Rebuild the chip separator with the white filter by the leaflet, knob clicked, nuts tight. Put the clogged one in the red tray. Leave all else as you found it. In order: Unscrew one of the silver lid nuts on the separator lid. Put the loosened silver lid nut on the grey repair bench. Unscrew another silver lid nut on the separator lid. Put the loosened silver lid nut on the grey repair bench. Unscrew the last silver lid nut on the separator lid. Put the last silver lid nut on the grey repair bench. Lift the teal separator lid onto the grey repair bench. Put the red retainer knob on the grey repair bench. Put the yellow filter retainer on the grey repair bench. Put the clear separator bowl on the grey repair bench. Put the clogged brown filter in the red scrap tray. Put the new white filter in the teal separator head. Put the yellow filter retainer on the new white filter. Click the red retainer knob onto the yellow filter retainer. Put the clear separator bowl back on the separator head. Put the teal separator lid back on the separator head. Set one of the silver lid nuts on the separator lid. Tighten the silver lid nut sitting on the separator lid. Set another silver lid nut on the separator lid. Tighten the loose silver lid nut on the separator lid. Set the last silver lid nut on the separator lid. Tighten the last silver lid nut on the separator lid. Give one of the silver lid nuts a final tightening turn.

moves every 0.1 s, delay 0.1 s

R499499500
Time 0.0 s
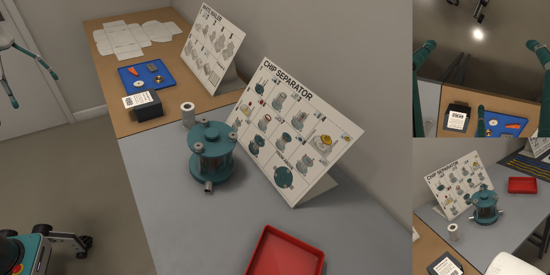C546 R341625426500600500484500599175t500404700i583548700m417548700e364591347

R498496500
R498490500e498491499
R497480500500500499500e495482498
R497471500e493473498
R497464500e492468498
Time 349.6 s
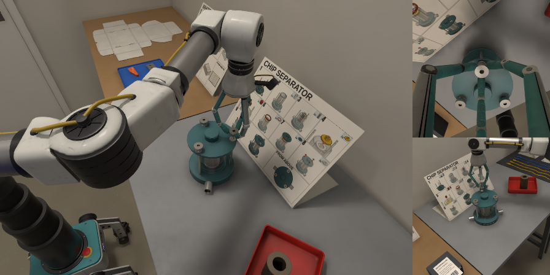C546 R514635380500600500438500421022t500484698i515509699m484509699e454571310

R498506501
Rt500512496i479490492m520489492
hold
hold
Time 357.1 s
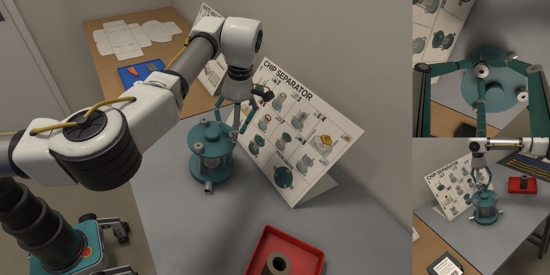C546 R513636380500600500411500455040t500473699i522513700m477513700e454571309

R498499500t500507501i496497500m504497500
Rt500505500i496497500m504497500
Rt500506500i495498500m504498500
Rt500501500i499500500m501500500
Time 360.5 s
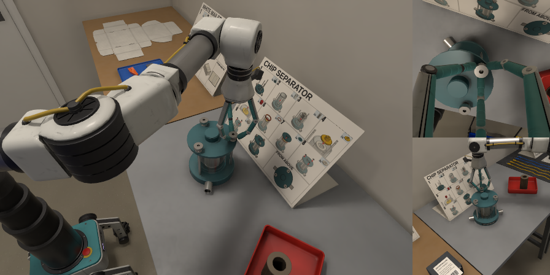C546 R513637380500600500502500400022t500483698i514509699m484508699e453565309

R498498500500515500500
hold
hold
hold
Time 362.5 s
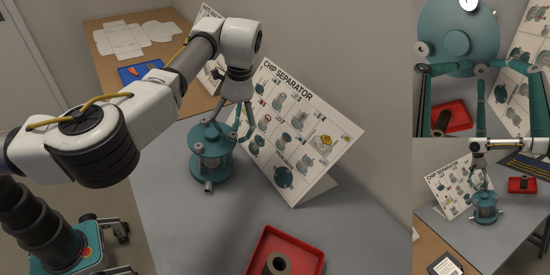C546 R513637380500600500590500543039t500474699i523513699m477513699e454568309

R498498501500418500500e500504501
R498499501500418500500
R499499500500418500500e500503501
R499498500500418500500
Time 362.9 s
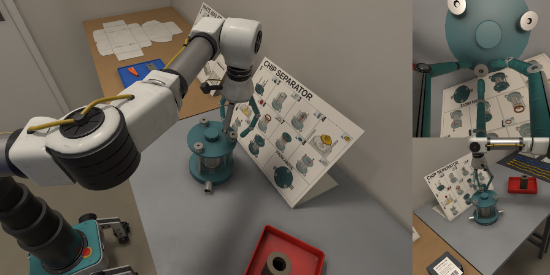C546 R513637380500600500524500597039t500474699i523513699m477513699e454570309

R499498500500418500500e500503502
R498498501500418499500
R498499501500418499500e501502502
R498499501500418499500
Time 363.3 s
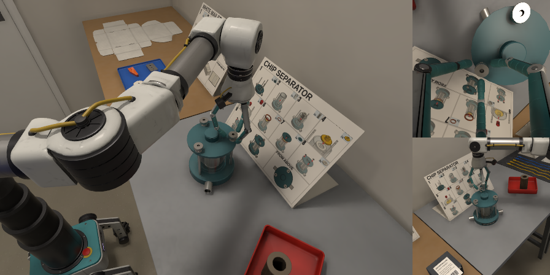C546 R513637380500600500431500573039t500474699i523513699m477513699e454570309

R498499500500419500500
R498499500500418500500e500502501
R498499500499418500500
R498498501500422499500
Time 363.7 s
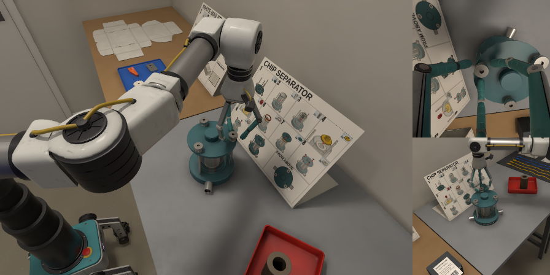C546 R513637380500600500400500504039t500474699i523513699m477513699e454571309

R498499501500443500500
R499499501500467500500
R499498500
hold
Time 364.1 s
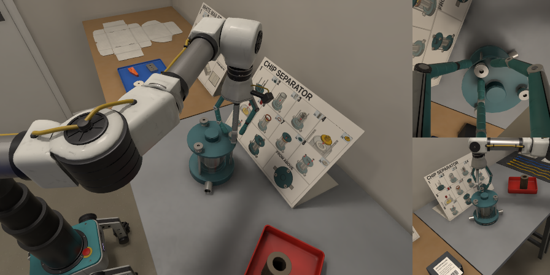C546 R513637380500600500410500457039t500474699i523513699m477513699e454572309

hold
hold
Rt500501500i498499500m502499500
Rt500507500i496498500m504498500
Rt500509500
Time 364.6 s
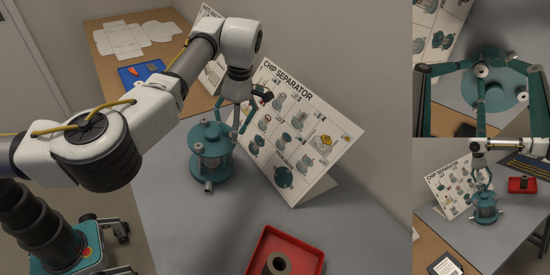C546 R513637380500600500410500456035t500476699i521512699m479512699e454571309

Rt500504500i496498500m504498500
Rt500503500i497498500m504498500
Rt500499500i497498500m504498500
Rt500504499i496497499m505497499
Rt500510497i489494496m512493496
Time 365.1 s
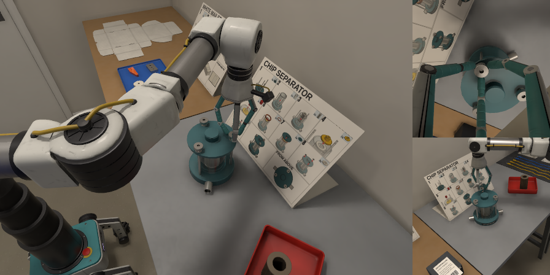C546 R513637380500600500410500456025t500482699i517509699m483510699e454571309

R499499500500504500500t500513496i484491494m516491494
R498499500500524500500e500498501
R498499500500548499500
R498499500500568499500m515490494
R498499500500577500500i485493495m514490494e500498501
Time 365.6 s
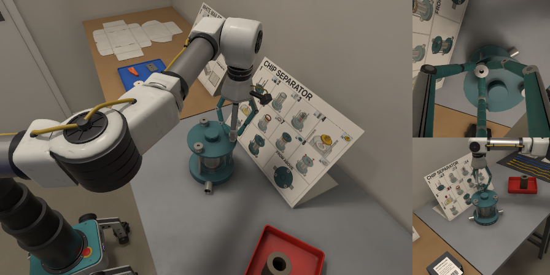C546 R513637380500600500400500493022t500483698i516508699m485510699e454571309

R499499500500581500500
R499498501500582500500t500513496i482492494m516488493
R498499501500583500500t500515495i480490492m519487492e500498502
R498499501500583500500t500517494i477489491m521485491
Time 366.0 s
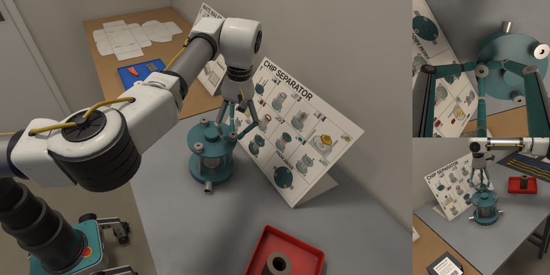C546 R513637380500600500423500564022t500483698i516509699m485510699e454570309

R499499501500583500500
R499498501500583500500e500498503
R499498501500583500500
R499498501500583500500
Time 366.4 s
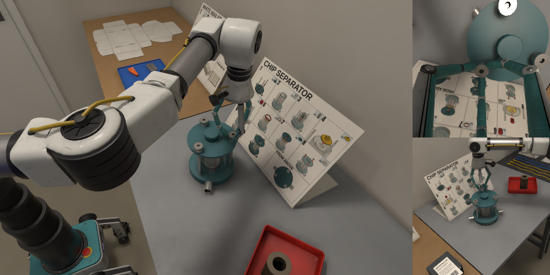C546 R513637380500600500502500600022t500483698i516508698m485510699e454569309

R499499501500583499500e500498501
R499499501500583499500
R499498501500583499500
R499498500500583500500i477491491m520485491e500497502
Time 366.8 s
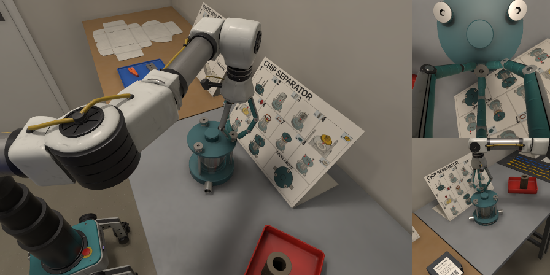C546 R513637380500600500579500561022t500483698i516508698m485509699e454569309

R499499500500583500500
R499499500500582500500e500496502
R499499500500582499500
R499498500500583499500e499496501
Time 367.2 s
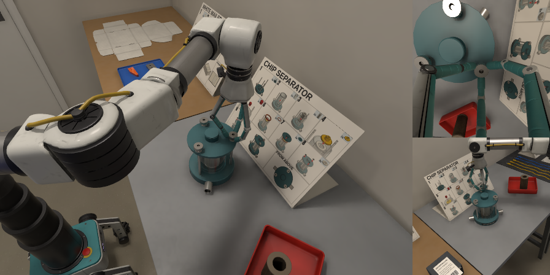C546 R513637380500600500597500477022t500483698i515509698m485509699e454567309

R499498500500583499500
R499498500500583500500e499496502
R499499500500583500500
R499499500500579500500
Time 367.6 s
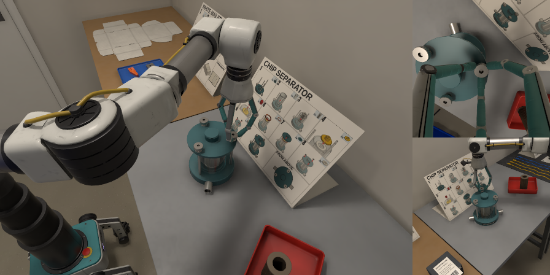C546 R513637380500600500533500406022t500483698i515509698m484509699e454566309

R499499500500558499500e500497502
R498498500500534499500
R498498500t500514496i482492494m518488493
Rt500511497i486494495m515490494
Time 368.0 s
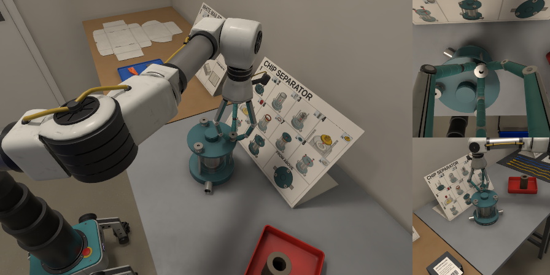C546 R513637380500600500483500401022t500483698i514509698m484509699e453565309

hold
hold
R499498500500499500500t500509498i489495497m511493496
R498498500500498500500t500503499i496498499m504497499
R498498500500496500500t500499500i501500500m499500500
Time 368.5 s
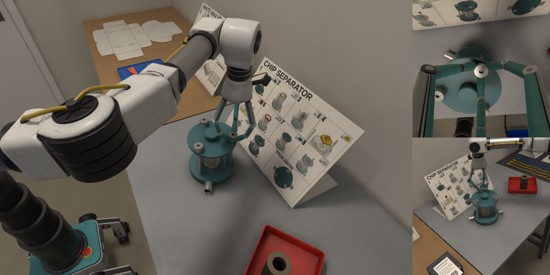C546 R513637380500600500483500402023t500482699i515509699m484509699e453565309

R498499500500491500500t500499500i501501500m499501500
R498499500500472500500t500499500i501501500m499501500
R498499501500449500500t500498500i502501500m499501500
R498499501500432500500t500495500i504502500m496503500e501504503
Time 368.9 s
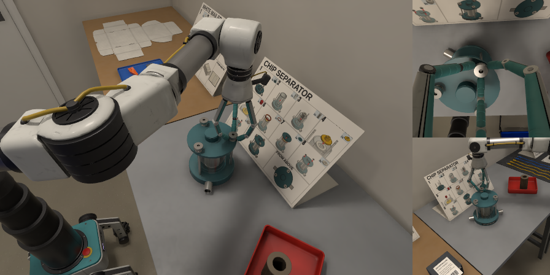C546 R513637380500600500507500400027t500480699i517510699m482510699e453566309

R499499501500423500500t500495500i505503500
R499499500500420500500t500496500m497502500
R498498500500418500500i503501500e501506501
R498499500500418500500
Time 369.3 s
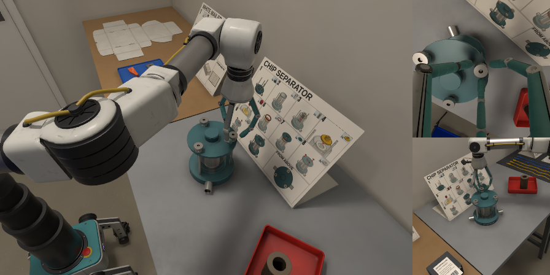C546 R513637380500600500572500430038t500475699i522513699m478513699e454567309

R498499500500418500500e501503501
R498499501500418500500
R499498501500418500500
R498498501500418500500e501506503
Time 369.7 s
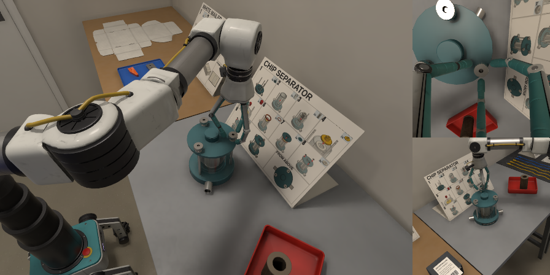C546 R513637380500600500599500512039t500474699i523513699m478513699e454568309

R498499501500418500500
R498499501500418500500e500502502
R498499500500418500500
R499498500500418499500
